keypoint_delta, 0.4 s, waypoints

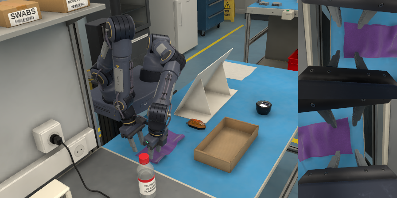R -114 829 1126, 19 98 -9, -62 5 -78, 43. L -45 830 1072, -14 98 17, 62 -5 78, 42. Base. Camera 880, -4 47 88, 100 8 0

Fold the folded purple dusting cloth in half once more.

R503533499496500500505500505 L504532502498500502501501499 B500500500
